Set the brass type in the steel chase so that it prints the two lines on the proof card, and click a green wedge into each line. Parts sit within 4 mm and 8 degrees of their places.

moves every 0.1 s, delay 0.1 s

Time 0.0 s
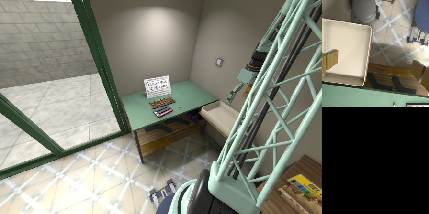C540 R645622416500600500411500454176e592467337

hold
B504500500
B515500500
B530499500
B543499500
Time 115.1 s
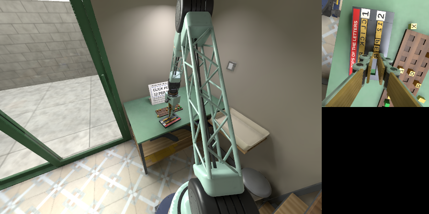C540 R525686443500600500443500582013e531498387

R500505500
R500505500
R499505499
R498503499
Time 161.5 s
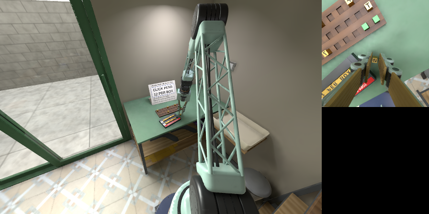C540 R553689457500600500597500476019e549506393

R500507500
R500504500500500500481
hold
R500501500
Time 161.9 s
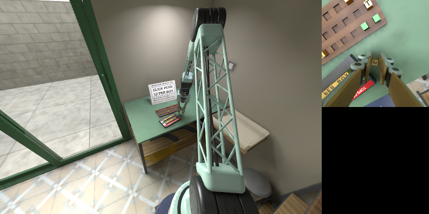C540 R553692457500600500597500477019e549507394

hold
hold
hold
R500499500
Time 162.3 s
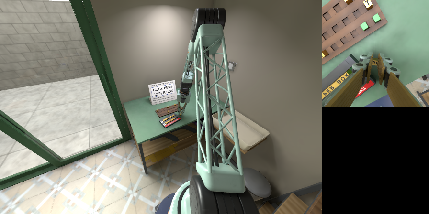C540 R553692457500600500597500477013e549507394

R500495500
R500490500
R500484500
R499481499500501500500
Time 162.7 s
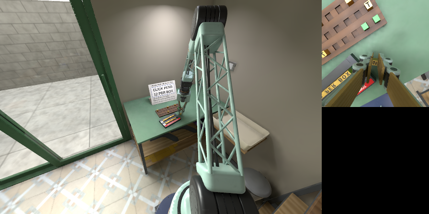C540 R553689457500600500597500477013e549506393

R496480495499507500500
R493483490499514500500
R488491484499521500500
R484497480499528500500
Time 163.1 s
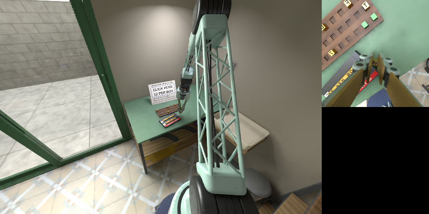C540 R550681454500600500592500462013e548499388

R483500478500530500500
R484501478499529500500
R487504482499524501500
R491509488499517501500
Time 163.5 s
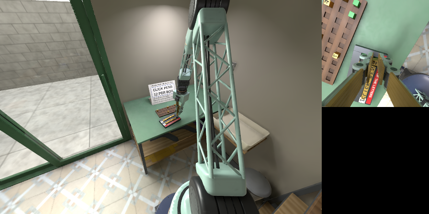C540 R543681445500600501567501426013e543495385

R495512494499509501500
R498511498
R500506500
hold
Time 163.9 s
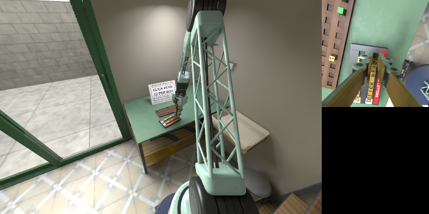C540 R541686442500600500558500418013e542497386

R500500500500500500500
hold
hold
R500501500
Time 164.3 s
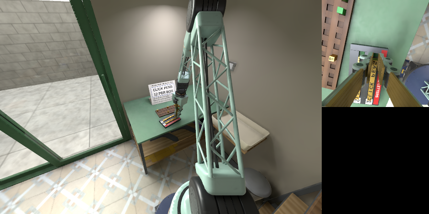C540 R541686442500600500557500418013e542497386

R500504500
R500506500
R500506500
R500505500
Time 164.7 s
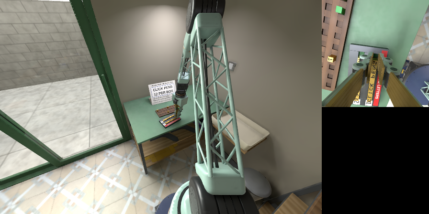C540 R541688442500600500558500418013e542499388

R499504499
R498503499
R498503499500500500510
R499502499500500500506
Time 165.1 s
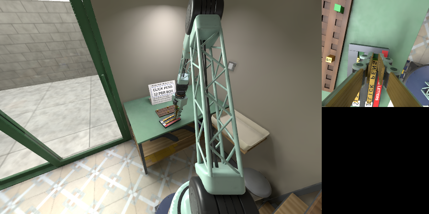C540 R541689442500600500558500418013e542500389

hold
hold
hold
hold
R500495500
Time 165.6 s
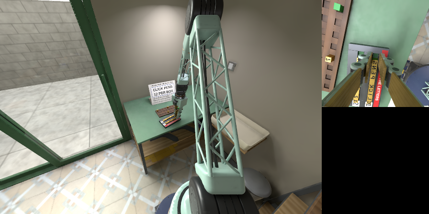C540 R541690442500600500558500418019e541500389

R500490501
R504486509500501500500
R509487520500502500500
R514492532500503500500
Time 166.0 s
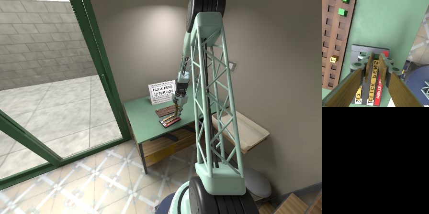C540 R543685446500600500556500417019e543498387

R517497541500504500500
R520500548500505500500
R521500551501506500500
R521501548501505499500
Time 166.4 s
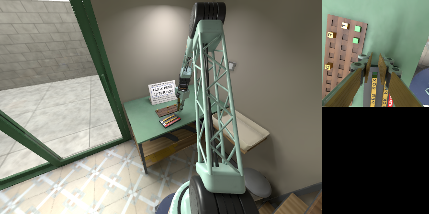C540 R550683463499600499551499414019e547504392

R520503544502504499500
R515505535502504499500
R510507525
R505506513503501500500
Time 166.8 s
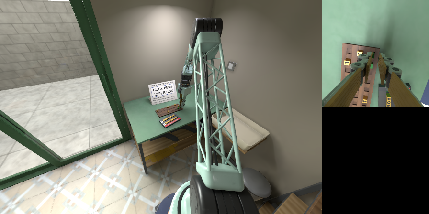C540 R557685480500600498546498411019e551515399

hold
hold
hold
R500504500
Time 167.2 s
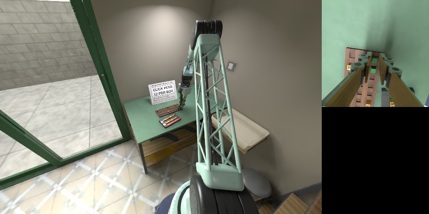C540 R558686483499600500545500411019e552517401

R500508501
R500509501500499499500
R500507500
R499504500500500500500
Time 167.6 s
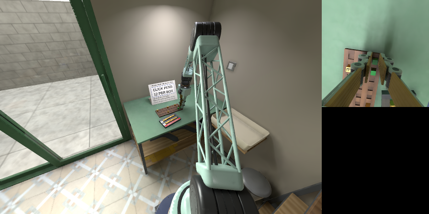C540 R558689483500600500546500411019e552519402

R500503500
hold
hold
R500500499500500500481
hold
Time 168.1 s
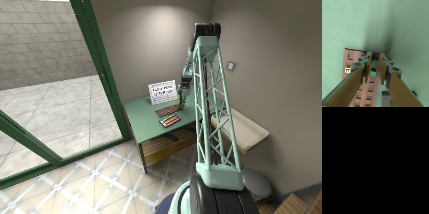C540 R558690483500600500546500411019e552519402

R500500500
hold
hold
hold
